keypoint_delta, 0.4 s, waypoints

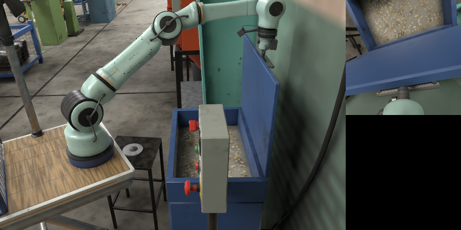R 315 401 1079, -9 99 -7, 10 8 99, 40. Camera 1637, -3 49 87, 100 5 0

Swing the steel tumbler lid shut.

R451517501500501499500501499
